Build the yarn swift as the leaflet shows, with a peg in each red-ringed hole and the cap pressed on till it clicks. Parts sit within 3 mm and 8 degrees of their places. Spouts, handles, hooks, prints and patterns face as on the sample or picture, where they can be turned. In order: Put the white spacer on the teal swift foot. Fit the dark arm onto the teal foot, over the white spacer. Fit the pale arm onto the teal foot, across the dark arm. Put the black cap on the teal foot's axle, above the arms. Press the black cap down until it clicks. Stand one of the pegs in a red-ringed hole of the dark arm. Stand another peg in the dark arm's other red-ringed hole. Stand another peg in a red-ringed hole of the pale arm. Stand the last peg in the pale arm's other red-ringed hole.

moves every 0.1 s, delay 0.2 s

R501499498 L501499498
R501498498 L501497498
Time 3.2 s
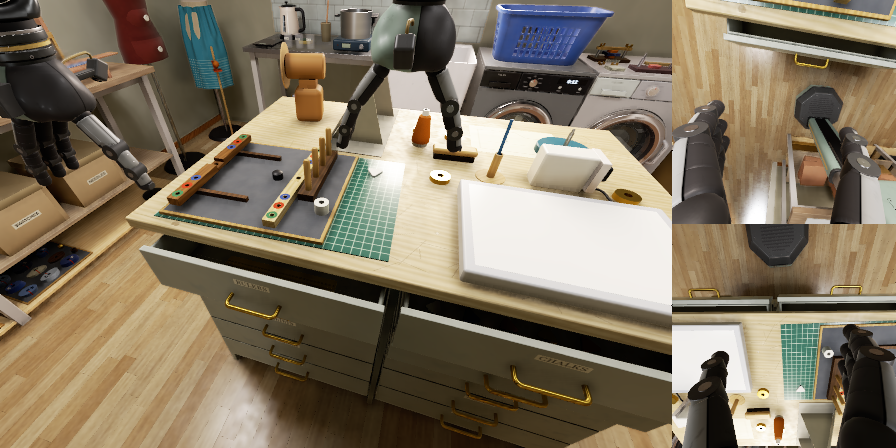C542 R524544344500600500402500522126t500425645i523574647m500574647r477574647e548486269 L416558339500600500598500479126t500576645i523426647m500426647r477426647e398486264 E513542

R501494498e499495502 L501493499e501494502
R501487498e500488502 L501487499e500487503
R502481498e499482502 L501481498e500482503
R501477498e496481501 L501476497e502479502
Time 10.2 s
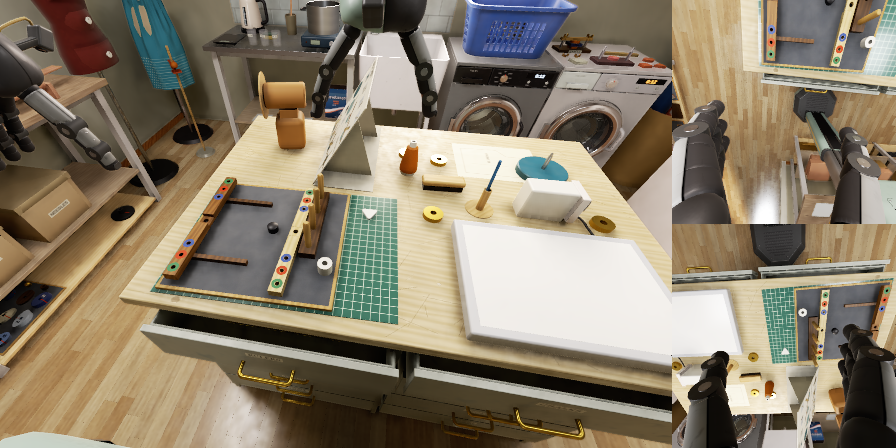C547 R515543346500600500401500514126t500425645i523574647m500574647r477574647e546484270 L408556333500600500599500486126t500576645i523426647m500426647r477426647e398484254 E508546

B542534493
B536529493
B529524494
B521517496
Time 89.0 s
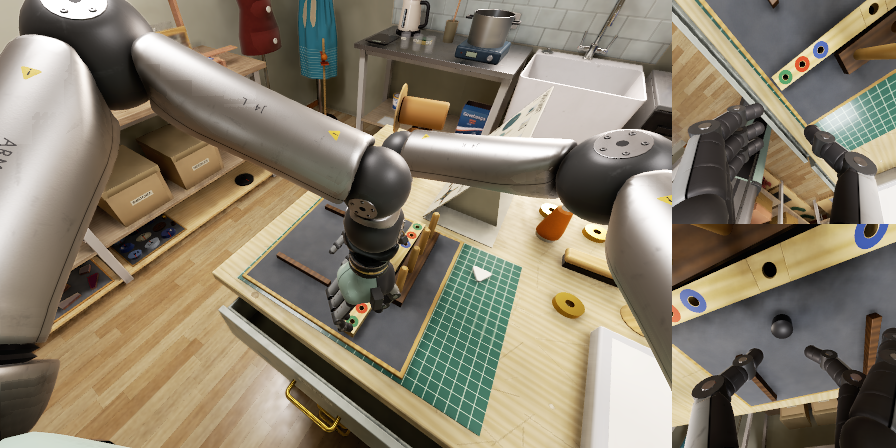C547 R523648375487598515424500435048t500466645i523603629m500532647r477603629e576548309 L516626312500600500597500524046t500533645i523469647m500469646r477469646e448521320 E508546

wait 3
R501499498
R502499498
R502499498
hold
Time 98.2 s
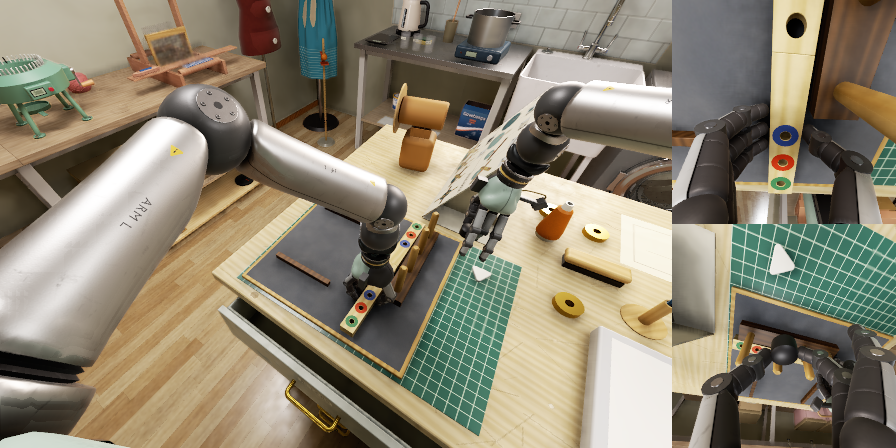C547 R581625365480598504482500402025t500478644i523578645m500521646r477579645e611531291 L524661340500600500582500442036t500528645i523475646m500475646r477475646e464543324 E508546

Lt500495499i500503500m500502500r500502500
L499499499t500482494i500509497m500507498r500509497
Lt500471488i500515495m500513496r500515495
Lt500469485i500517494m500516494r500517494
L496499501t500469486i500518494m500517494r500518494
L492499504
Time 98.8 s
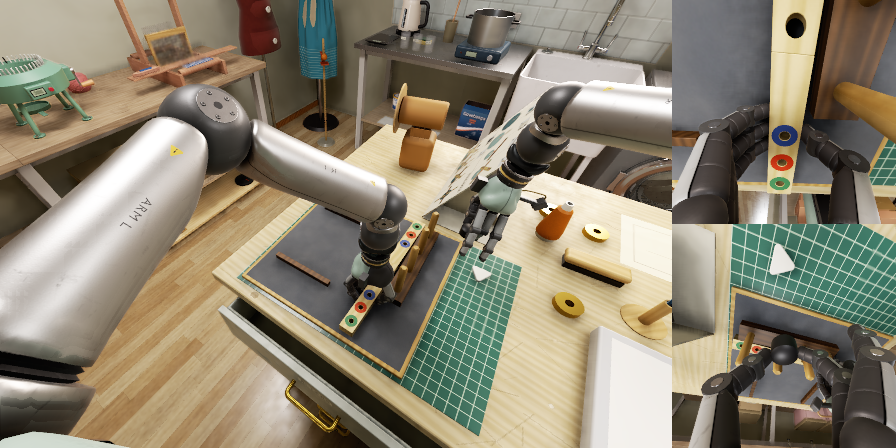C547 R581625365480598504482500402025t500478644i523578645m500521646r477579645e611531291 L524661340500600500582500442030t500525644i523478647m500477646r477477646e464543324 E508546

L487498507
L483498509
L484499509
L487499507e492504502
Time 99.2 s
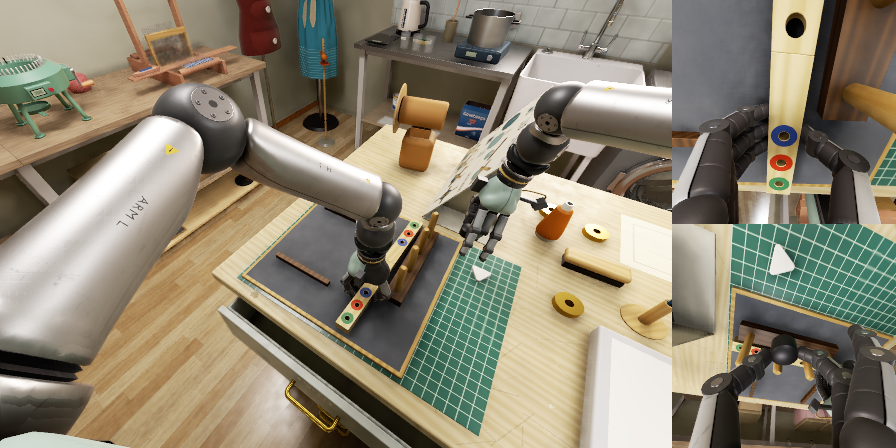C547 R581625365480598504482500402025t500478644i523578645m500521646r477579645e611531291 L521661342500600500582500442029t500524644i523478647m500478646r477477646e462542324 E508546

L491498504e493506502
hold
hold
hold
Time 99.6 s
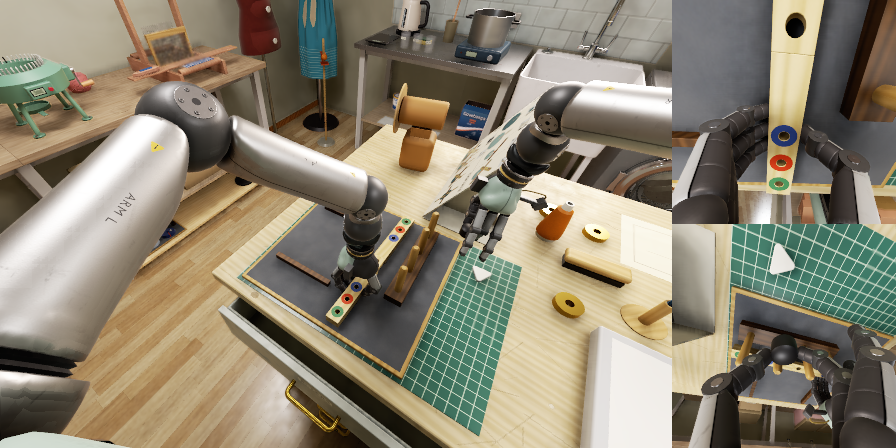C547 R581625365480598504482500402025t500478644i523578645m500521646r477579645e611531291 L516660345500600500582500442029t500524644i523478647m500478646r477477646e457543325 E508546

L499499499
Lt500477491i500514496m500513496r500514496
Lt500492498i500505499m500505499r500505499
Lt500501500i500499500m500499500r500499500
hold
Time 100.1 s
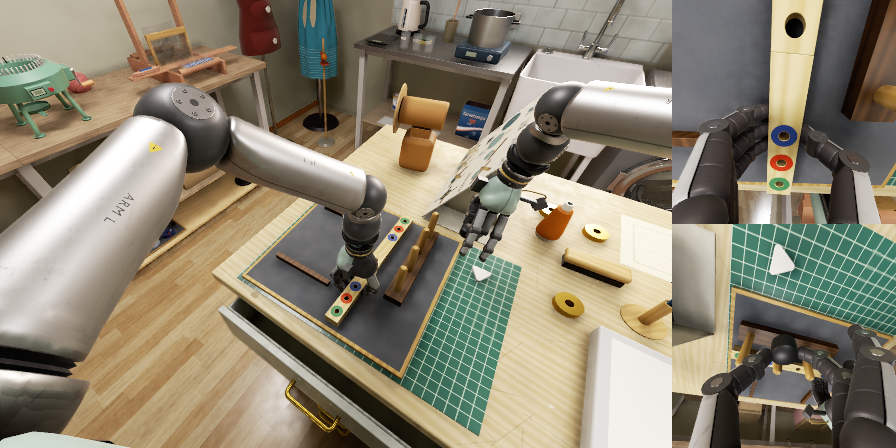C547 R581625365480598504482500402025t500478644i523578645m500521646r477579645e611531291 L516660346500600500582500442029t500524644i523478647m500478646r477477646e457543325 E508546

Li500499500m500499500r500499500
Lt500500499i500499500m500499500r500499500
Lt500502500i500497500m500497500r500497500
Lt500506500i500492500m500493500r500493500
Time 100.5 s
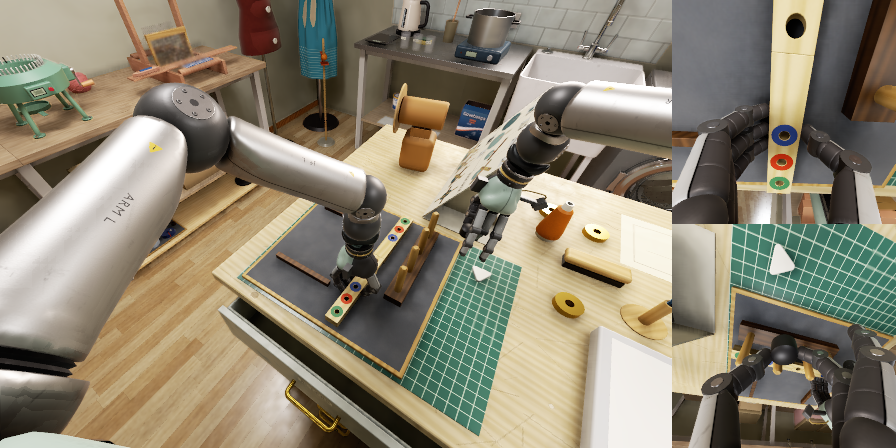C547 R581625365480598504482500402025t500478644i523578645m500521646r477579645e611531291 L516661346500600500582500442033t500527644i523476647m500476647r477476647e457543325 E508546

Lt500507501i500494500m500494500
Rt500529486m500453470 Lt500505501r500496500
hold
hold
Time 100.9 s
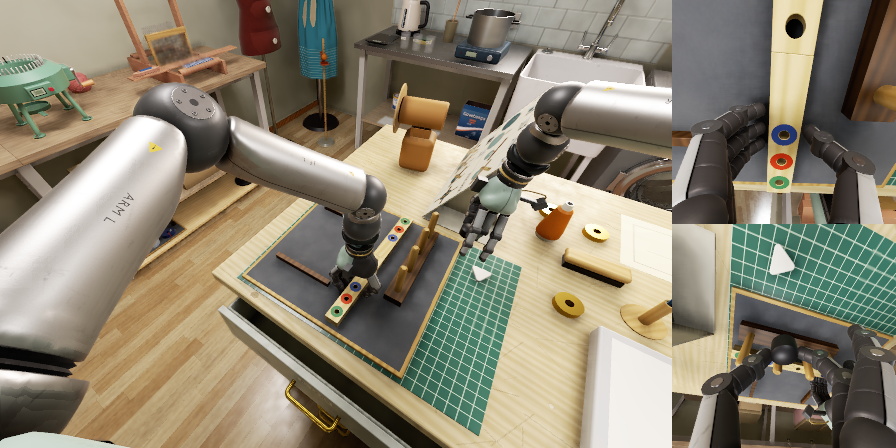C547 R581625365480598504482500402025t500478644i523578645m500521646r477579645e611531291 L516660346500600500582500442044t500532645i523470647m500470647r477469647e457543325 E508546

L500499500
L503499505
L507500511
L510500515
L511499516
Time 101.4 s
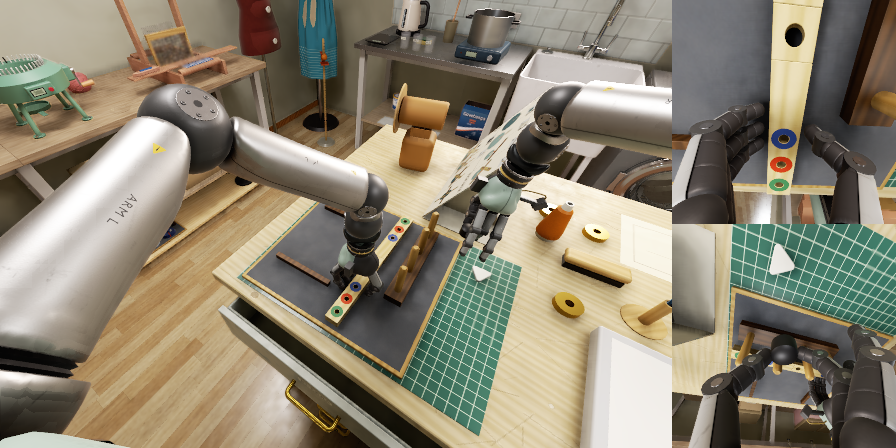C547 R581625365480598504482500402025t500478644i523578645m500521646r477579645e611531291 L517660348500600500582500442047t500533645i523469647m500469647r477469647e458543325 E508546

L509499513
L506499509501500500500
L502499504e506509499
Le502507500
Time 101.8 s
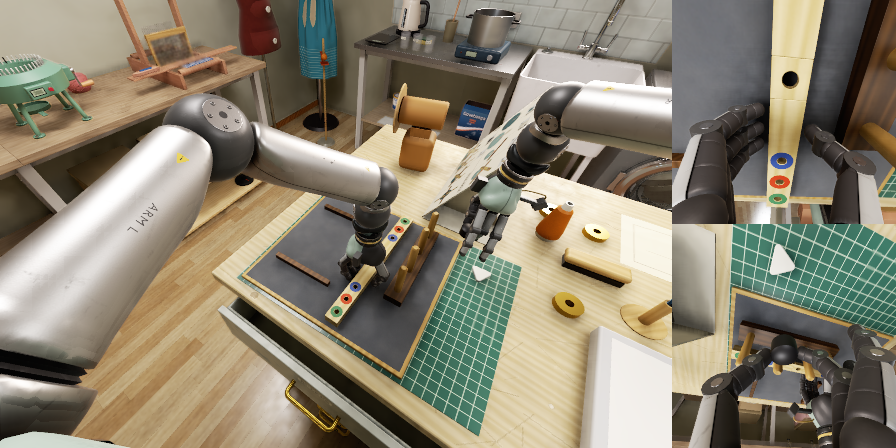C547 R581626365480598504482500402025t500478644i523578645m500521646r477579645e611531291 L521661354500600499582500443047t500533645i523469647m500469647r477469647e464545324 E508546

L498499499
hold
hold
hold
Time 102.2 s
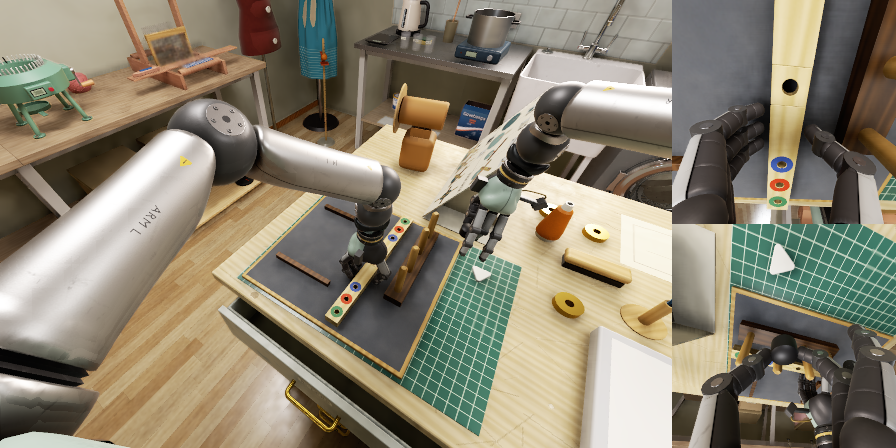C547 R581625365480598504482500402025t500478644i523578645m500521646r477579645e611531291 L522661355500600500582500443047t500533645i523469647m500469647r477469647e465547324 E508546

Lt500496500i500504500m500504500r500504500
Lt500495500i500506500m500505500r500506500
Lt500495500m500505500
Lt500495500i500506500m500505500r500506500
Lt500495500i500506500m500505500r500506500
Lt500495500i500506500m500505500r500506500
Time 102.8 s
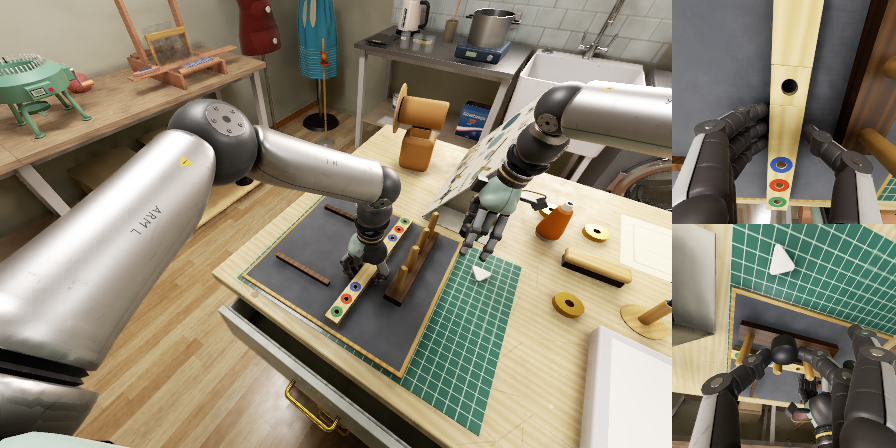C547 R581625365480598504482500402025t500478644i523578645m500521646r477579645e611531291 L522661355500600500582500443039t500529645i523474647m500473647r477474647e465547324 E508546

L499499499t500499500i500501500m500505500r500501500
Lt500494498i500504498m500503499r500504498
Lt500481493i500510496m500508497r500510496
Lt500470487i500516495m500514495r500516495
L498493499t500467484i500518494m500516494r500518494
L498483499t500468485
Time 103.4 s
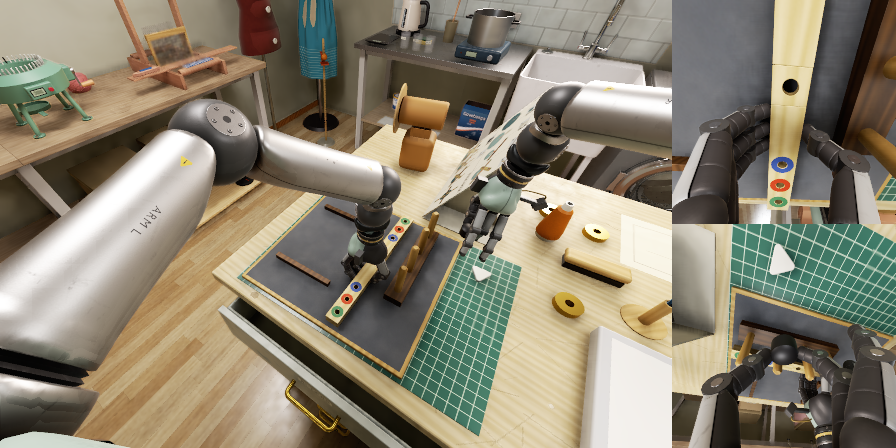C547 R581625365480598504482500402025t500478644i523578645m500521646r477579645e611531291 L522661355500600500582500443031t500526645i523478647m500478646r477478646e465547324 E508546

L498473499500499500500
L498466499500498500500
L497460500500498500500
L496455501500498500500
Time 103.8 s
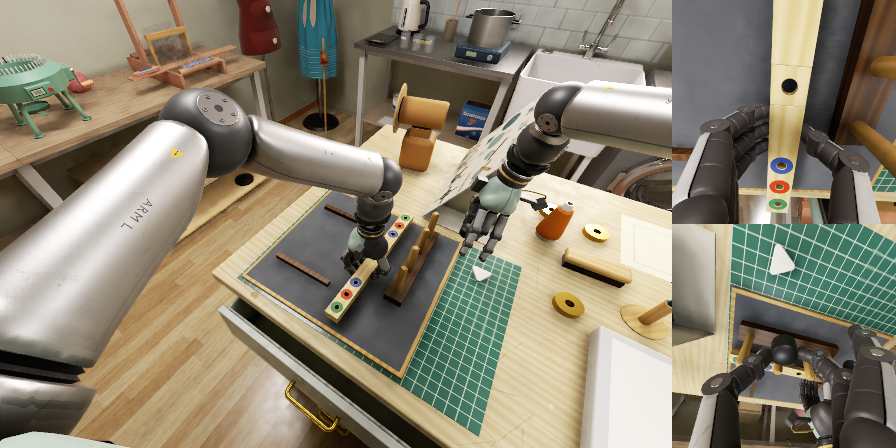C547 R581625365480598504482500402025t500478644i523578645m500521646r477579645e611531291 L522655355500600500582500443029t500525644i523478647m500478646r477478646e463542324 E508546

L496453501500497499500
L496454501
L496456501500498500500
L496460500500498500500
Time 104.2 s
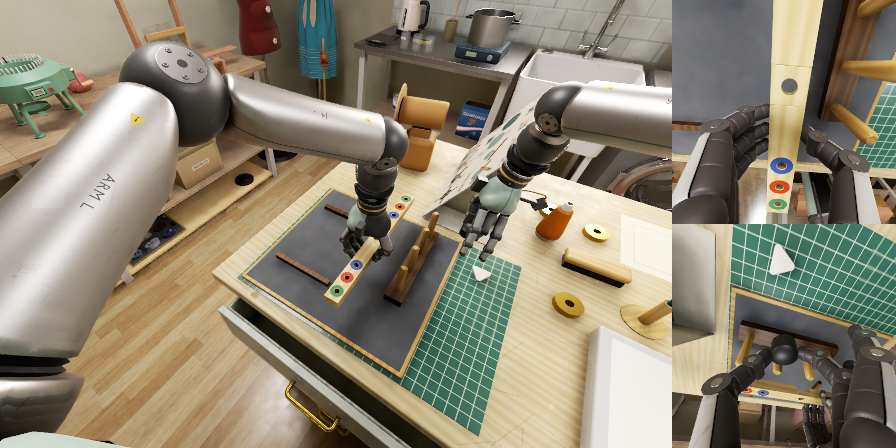C547 R581625365480598504482500402025t500478644i523578645m500521646r477579645e611531291 L521636356500600500584500446029t500525644i523478647m500478646r477478646e459531322 E508546

L496465500500498500500
L497470500500498500500
L498479500
L498490500
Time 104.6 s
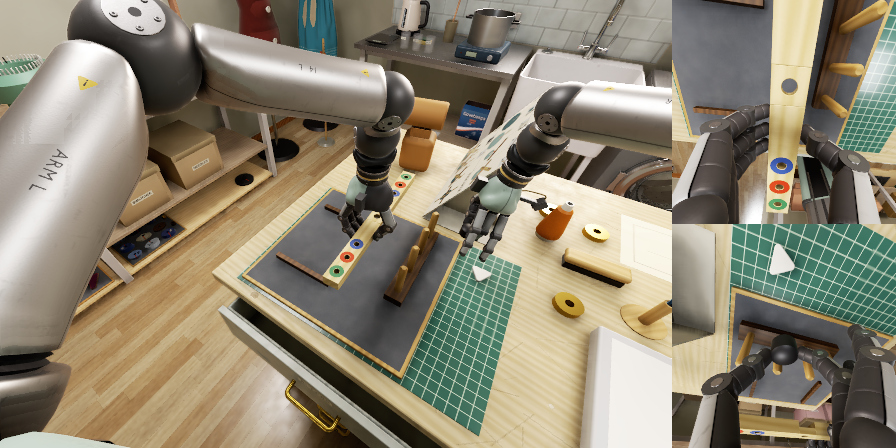C547 R581625365480598504482500402025t500478644i523578645m500521646r477579645e611531291 L520619357500600500586500448029t500525644i523478647m500478646r477478646e457521319 E508546

hold
hold
hold
B499499500
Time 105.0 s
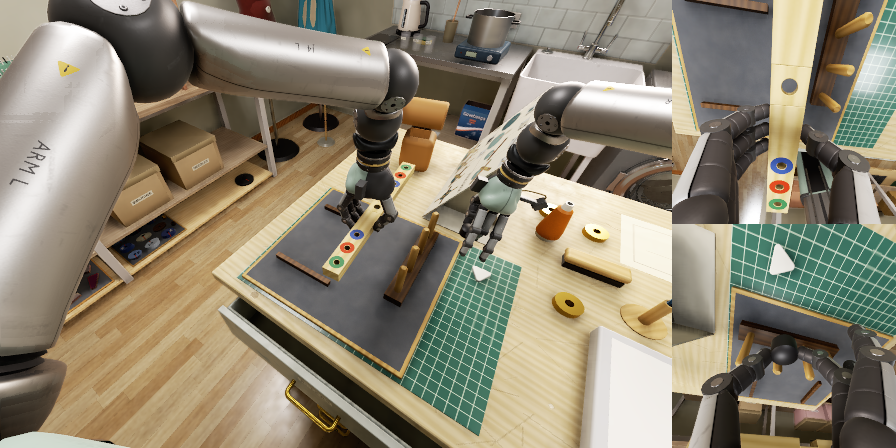C547 R581625365480598504482500402025t500478644i523578645m500521646r477579645e611531291 L520614357500600500586500449029t500525644i523478647m500478646r477478646e457518318 E508546

B498497501
B495494501
B493491502
B490487503
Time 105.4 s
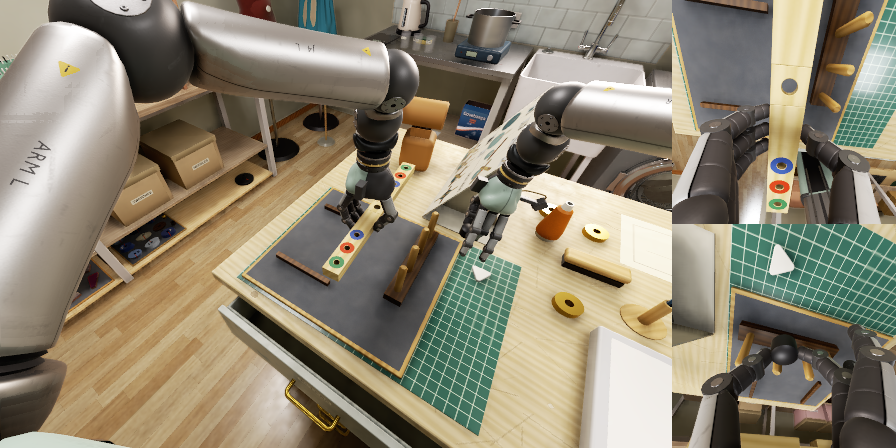C547 R581625365480598504482500402025t500478644i523578645m500521646r477579645e611531291 L520614357500600500586500449029t500525644i523478647m500478646r477478646e457518318 E508546

B487484504
B485481504
B483478505
B481475506
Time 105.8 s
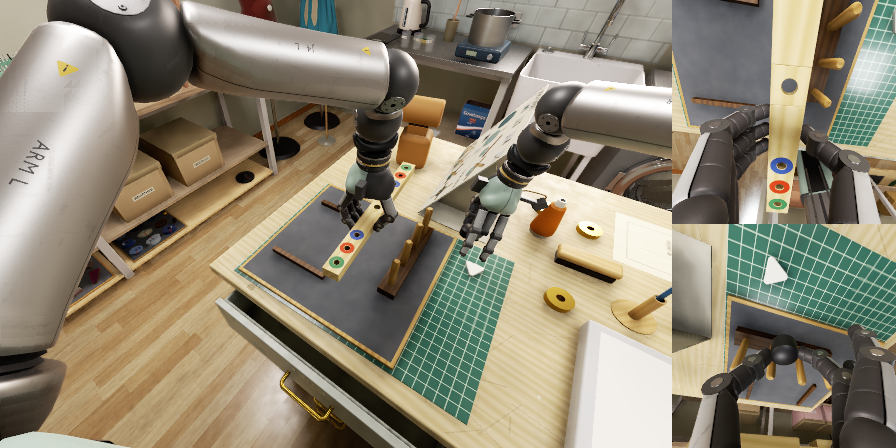C547 R581625365480598504482500402025t500478644i523578645m500521646r477579645e612531290 L520614357500600500586500449029t500525644i523478647m500478646r477478646e457518318 E508546

B478472507
B476469507
B474466508
L500498497 B472464508
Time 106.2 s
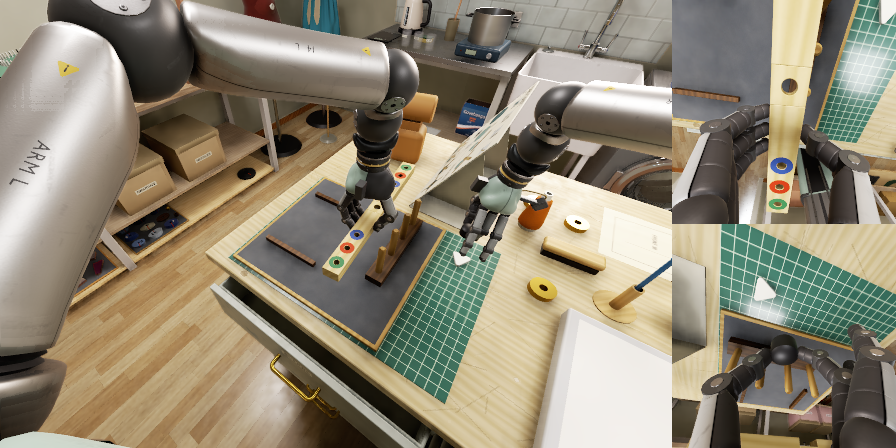C547 R581625365480598504482500402025t500478644i523578645m500521646r477579645e610531292 L520614357500600500586500449029t500525644i523478647m500478646r477478646e456518319 E508546

B470462509
B469459510
B467456510
B465454510
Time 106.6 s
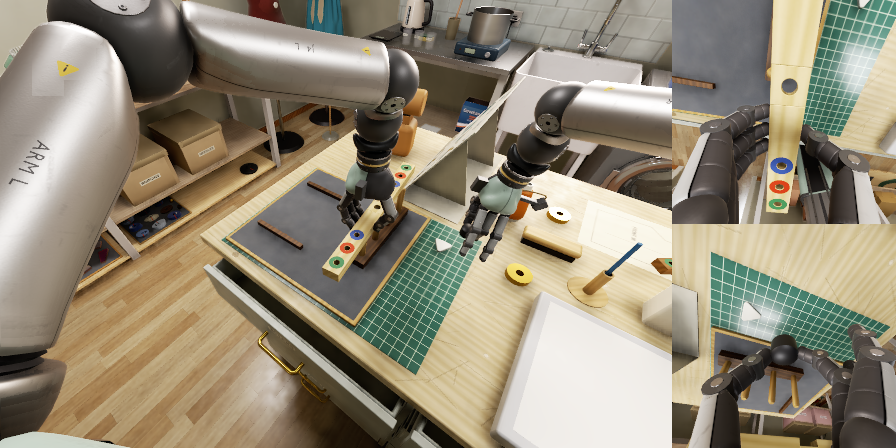C547 R581625365480598504482500402025t500478644i523578645m500521646r477579645e610531292 L520614357500600500586500449029t500525644i523478647m500478646r477478646e455518320 E508546

B463453511
B462451512
B460448512
B459447512
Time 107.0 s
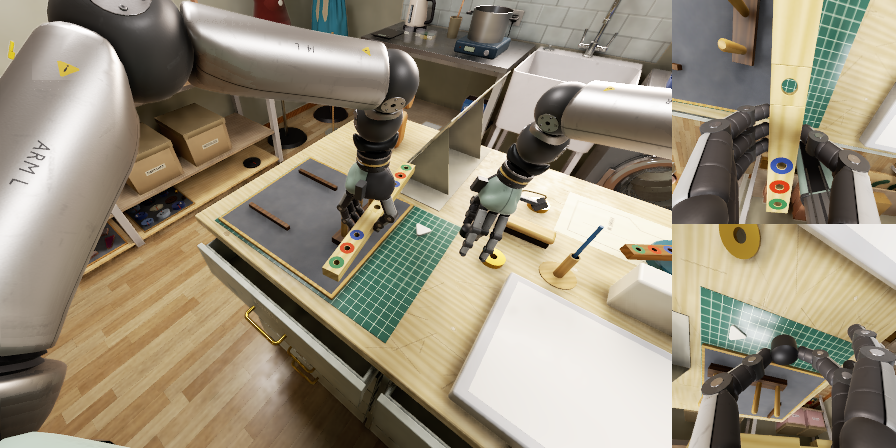C547 R581626365480598504482500402025t500478644i523578645m500521646r477579645e609531293 L520614357500600500586500449029t500525644i523478647m500478646r477478646e455518321 E508546

B458446513
B457444513
B456443513
Rt500529487m500453469 B456442513
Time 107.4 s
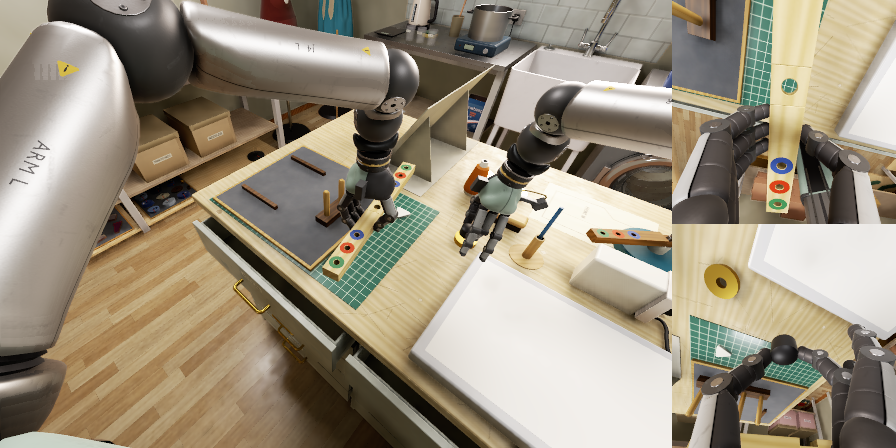C547 R581625365480598504482500402025t500478644i523578645m500521646r477579645e609531293 L520614357500600500586500449029t500525644i523478647m500478646r477478646e455518321 E508546

B456442514
B455441514
B455441514
B454440514
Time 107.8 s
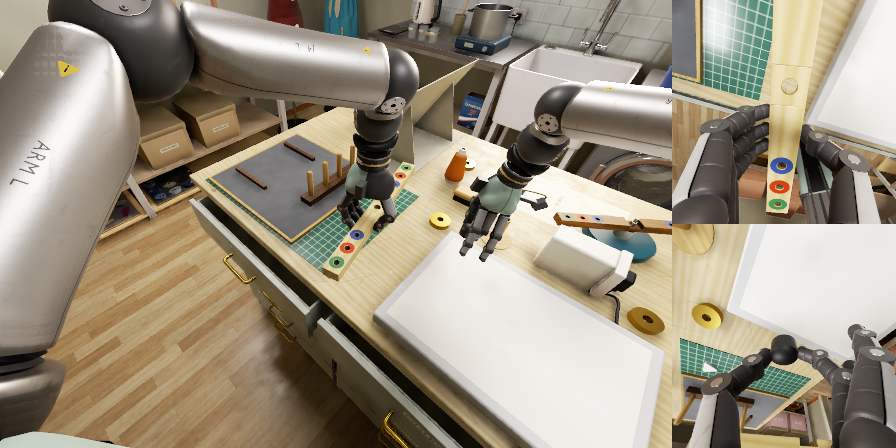C547 R581625365480598504482500402025t500478645i523578645m500521646r477579645e609531294 L520614357500600500586500449029t500525644i523478647m500478646r477478646e455518321 E508546

B455441514
Lt500470486i500519493m500517494 B455441513
B455441513
B455442514
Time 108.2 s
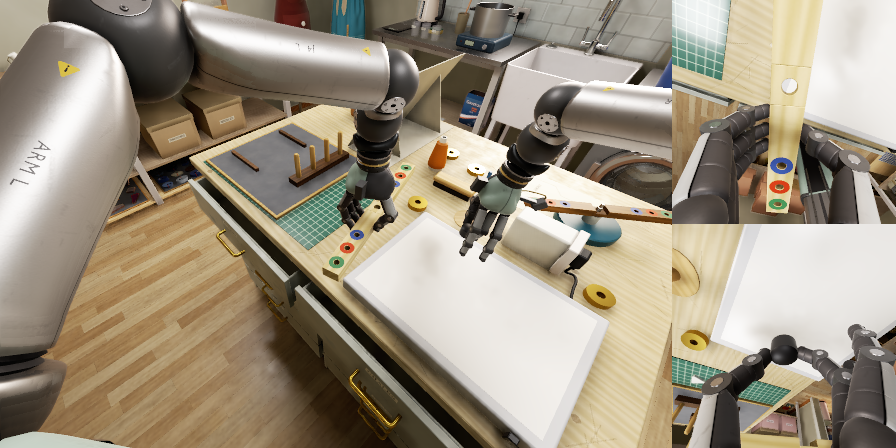C547 R581625365480598504482500402025t500478645i523578645m500521646r477579645e609531294 L520614357500600500586500449029t500525644i523478647m500478646r477478646e455518322 E508546

B456443514
B457443513
B457444513
B458445513
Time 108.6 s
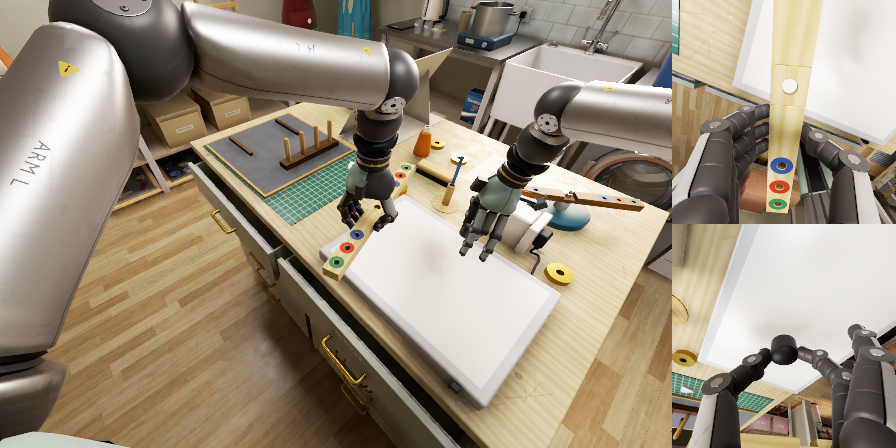C547 R581625366480598504482500402025t500478645i523578645m500521646r477579645e611531291 L520614357500600500586500449029t500525644i523478647m500478646r477478646e457518318 E508546

B459447512
B460448512
B461450512
B463452511
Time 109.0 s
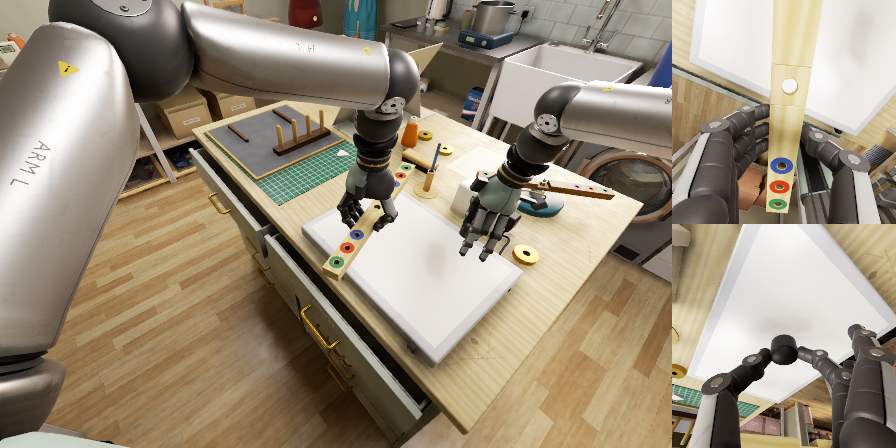C547 R581626366480598504482500402025t500478645i523578645m500521646r477579645e609531294 L520614357500600500586500449029t500525644i523478647m500478646r477478646e455518321 E508546

B465454511
B466456511
B468458510
B469460509
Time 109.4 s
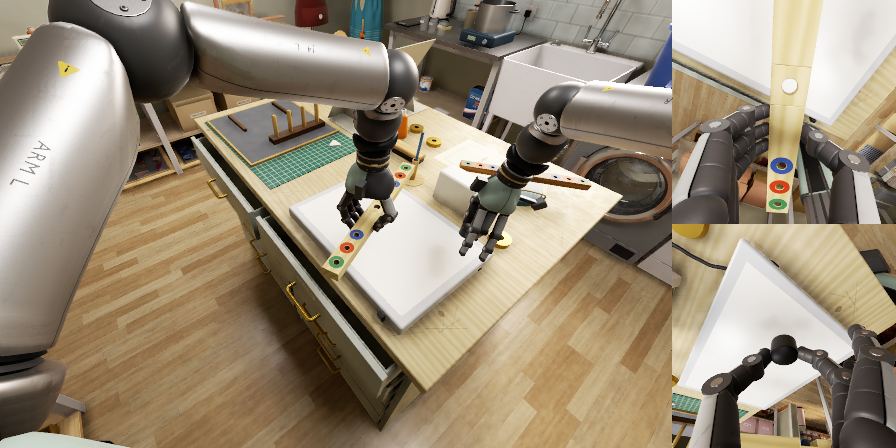C547 R581625366480598504482500402025t500478645i523578645m500521646r477579645e609531293 L519614357500600500586500449029t500525644i523478647m500478646r477478646e455518321 E508546

B472463508
B473465508
B475468508
B478472507
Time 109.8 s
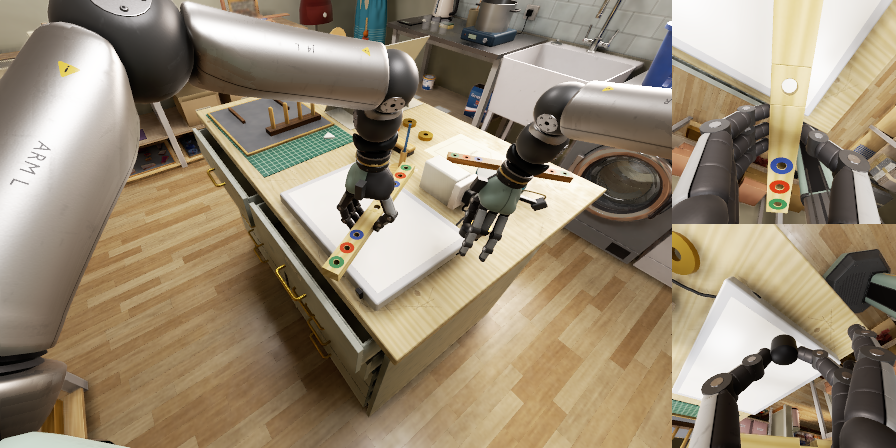C547 R581625366480598504482500402025t500478645i523578645m500521646r477579645e609531293 L519614357500600500586500449029t500525644i523478647m500478646r477478646e455518320 E508546

B480475506
B482477505
B484479505
B487483504
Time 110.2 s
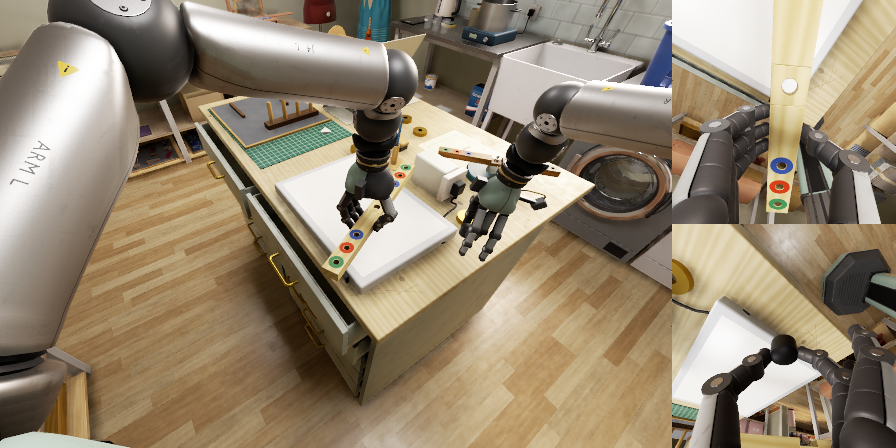C547 R581625366480598504482500402025t500478645i523578645m500521646r477579645e610531293 L519614357500600500586500449029t500525644i523478647m500478646r477478646e455518320 E508546

B489486503
B492489502
B494493502
B497496501
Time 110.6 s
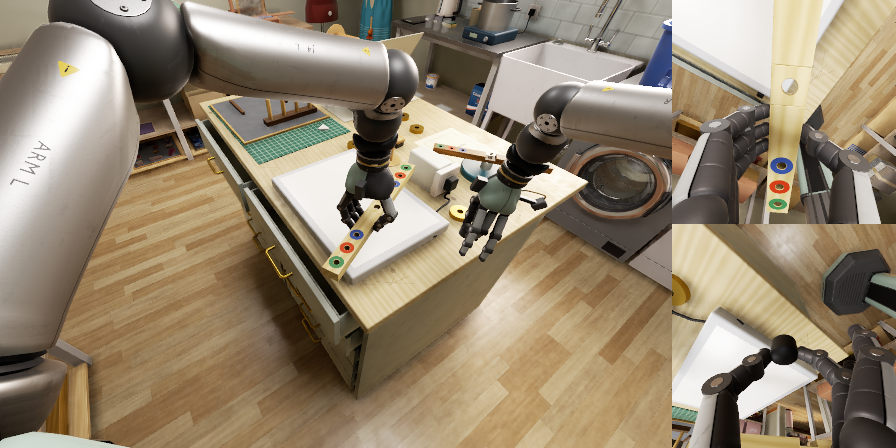C547 R581626366480598504482500402025t500478645i523578645m500521646r477579645e610531292 L519614357500600500586500449029t500525644i523478647m500478646r477478646e456518319 E508546

hold
hold
hold
hold
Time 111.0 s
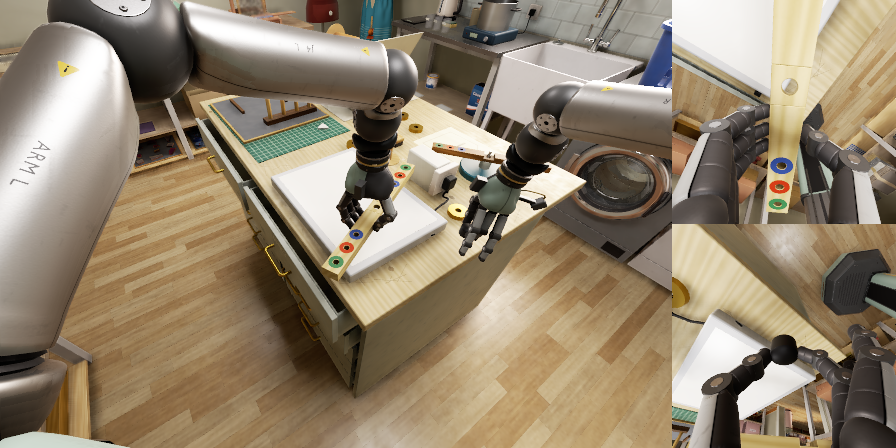C547 R581625366480598504482500402025t500478645i523578645m500521646r477579645e611531292 L519614357500600500586500449029t500525644i523478647m500478646r477478646e457518318 E508546

hold
hold
hold
hold
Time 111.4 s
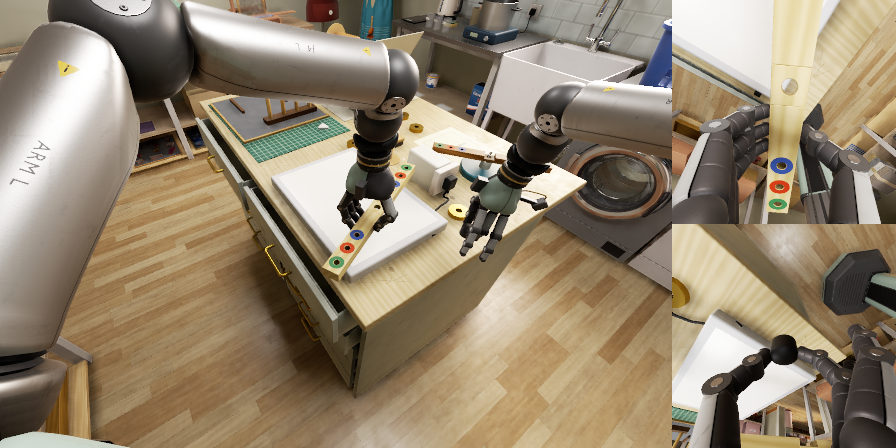C547 R581625365480598504482500402025t500478645i523578645m500521646r477579645e611531291 L520614357500600500586500449029t500525644i523478647m500478646r477478646e457518318 E508546

hold
B501499500
B503496501
B506492502
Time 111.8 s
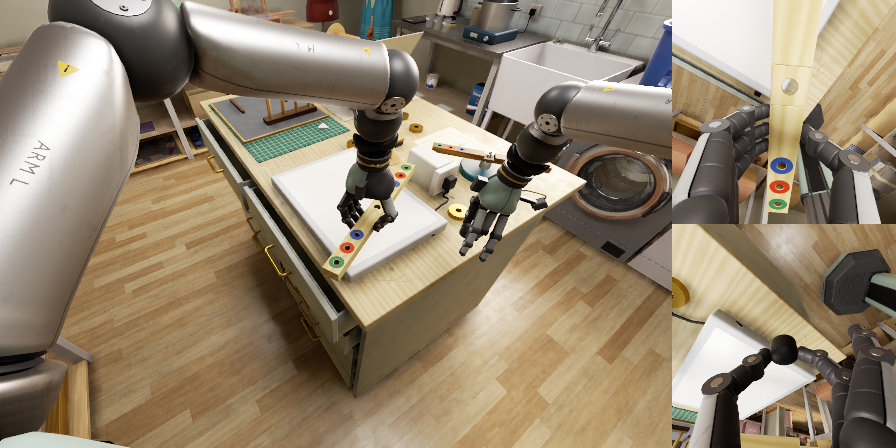C547 R581625365480598504482500402025t500478645i523578645m500521646r477579645e611531291 L520614357500600500586500449029t500525644i523478647m500478646r477478646e457518318 E508546

B510486503
B515481504
B519476505
B522471506
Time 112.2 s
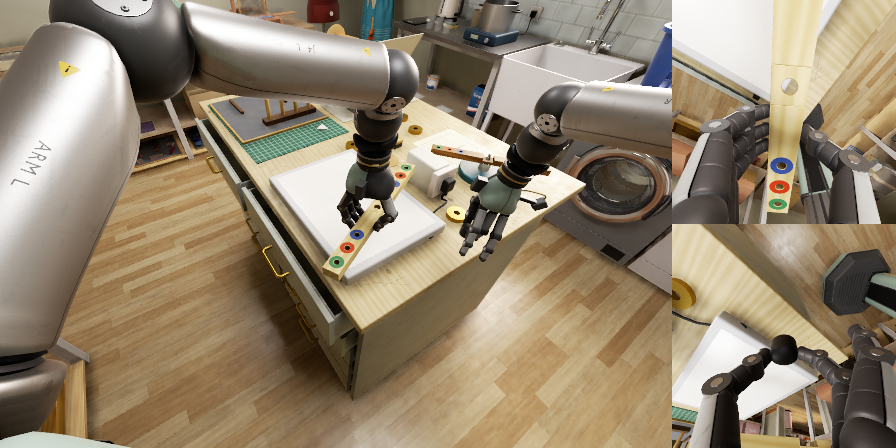C547 R582625366480598504482500402025t500478645i523578645m500521646r477579645e611531291 L520613358500600500586500449029t500525644i523478647m500478646r477478646e457518318 E508546

B525467507
B528463508
B531459509
B534456510
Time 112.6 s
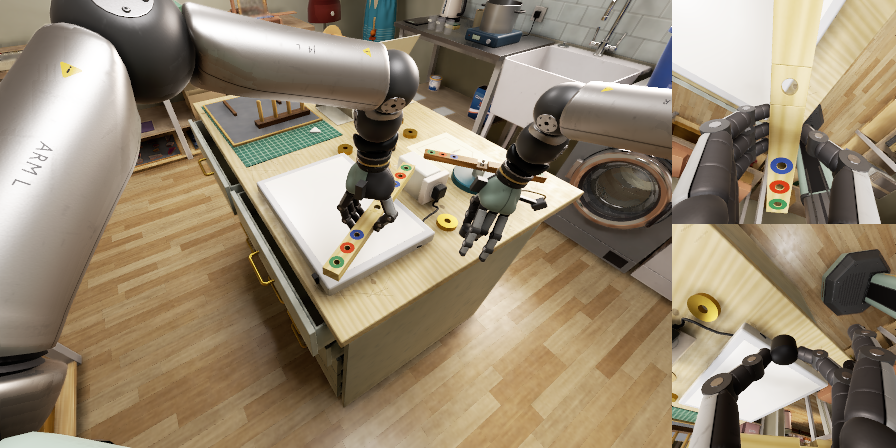C547 R581626366480598504482500402025t500478645i523578645m500521646r477579645e609531290 L520614357500600500586500449029t500525644i523478647m500478646r477478646e456518317 E508546

B536453510
B539450511
B540448511
B542445512
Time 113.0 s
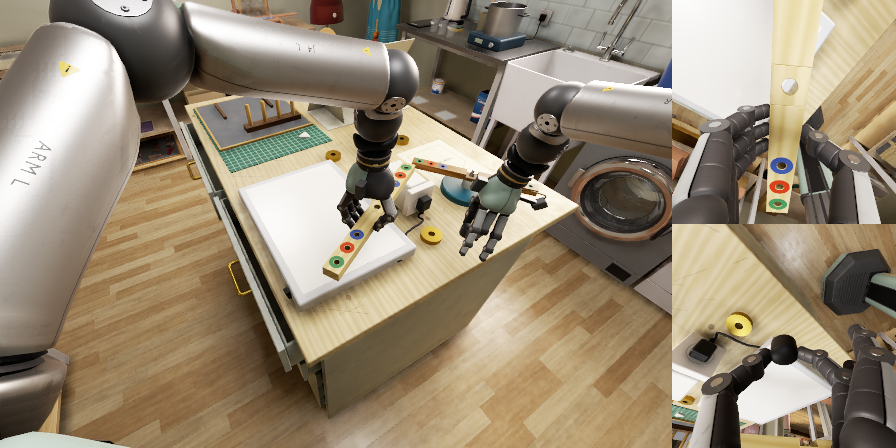C547 R581625366480598504482500402025t500478645i523578645m500521646r477579645e609531290 L520614357500600500586500449029t500525644i523478647m500478646r477478646e455518317 E508546

Lt500470487m500518493 B543444512
B543444512
B543443512
B543443512
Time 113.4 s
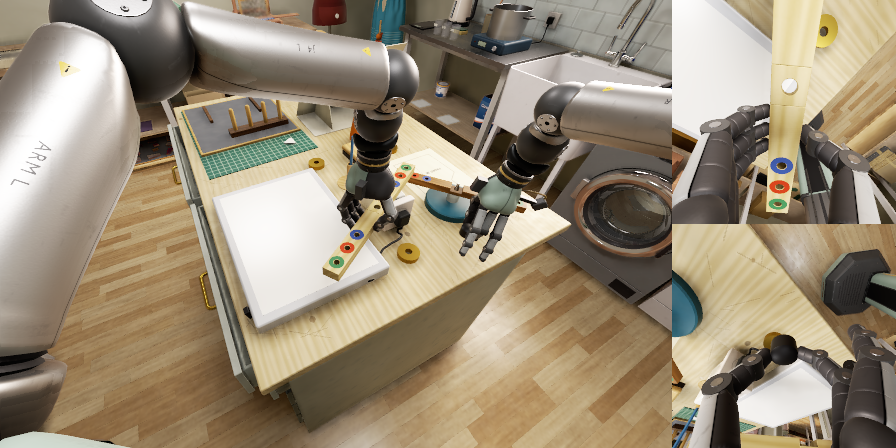C547 R581626366480598504482500402025t500478645i523578645m500521646r477579645e608531289 L520614357500600500586500449029t500525644i523478647m500478646r477478646e454518317 E508546

B544444513
B543445512
B543445512
B541447512
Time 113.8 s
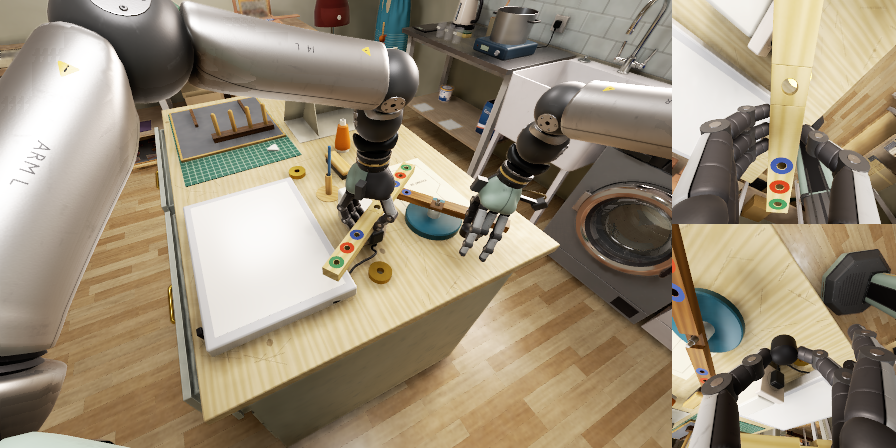C547 R581625366480598504482500402025t500478645i523578645m500521646r477579645e608531289 L519614357500600500586500449029t500525644i523478647m500478646r477478646e454518317 E508546

B539449511
B537451510
B534455510
B532459509
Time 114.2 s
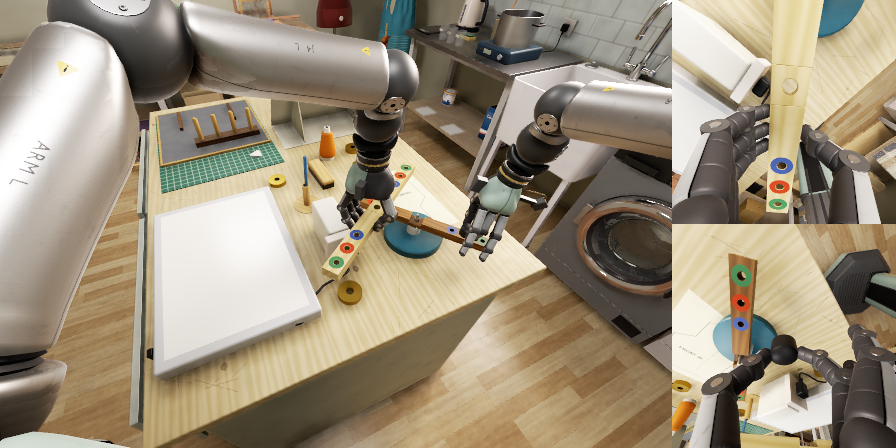C547 R581626365480598504482500402025t500478645i523578645m500521646r477579645e608531289 L519614357500600500586500449029t500525644i523478647m500478646r477478646e454518316 E508546

B529462508
B526466507
B523470507
B520475506
